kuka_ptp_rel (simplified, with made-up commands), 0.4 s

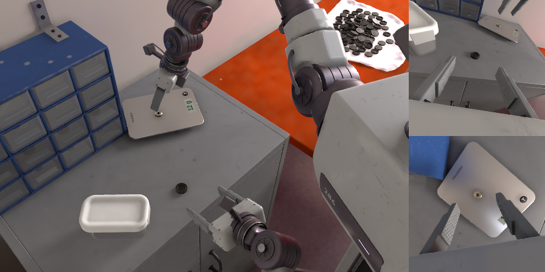R joints 13 120 -44 124 -41 -8 -27, 312 -574 88, 26 -22 -94, -65 -76 0, 72. L joints 45 13 -93 128 -2 -53 -130, 305 -224 67, 28 -88 -39, -95 -31 1, 80. Torso joints 716. Camera 476 236 839, -23 -63 -74, -94 34 0

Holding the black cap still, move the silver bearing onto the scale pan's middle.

R: PTP_REL {A1 2.51, A2 5.07, A3 1.33, A4 1.95, A5 -1.34, A6 4.76, A7 1.39}
R: GRIP(79.8)
L: PTP_REL {A1 0.09, A2 -0.10, A3 0.00, A4 -0.15, A5 -0.13, A6 0.04, A7 0.20}
